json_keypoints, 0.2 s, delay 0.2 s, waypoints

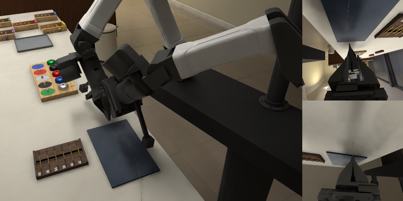R 368 -309 19, 2 65 -76, -100 4 1, 0. L 383 -221 89, -1 -79 -62, 100 -4 4, 26. Camera 702 325 545, -52 -65 -55, -78 63 0
{"right": {"points": [365.9, -387.2, 110.3, 378.0, -309.8, 18.8, 358.0, -309.0, 19.0]}, "left": {"points": [383.5, -126.4, 162.7, 406.0, -221.9, 89.7, 359.7, -220.1, 87.9]}}

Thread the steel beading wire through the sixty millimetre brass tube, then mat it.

{"right": {"points": [367.6, -391.4, 144.6, 379.8, -308.5, 58.1, 359.8, -307.8, 58.3]}, "left": {"points": [383.3, -126.3, 162.4, 405.8, -221.8, 89.6, 359.5, -220.1, 87.7]}}
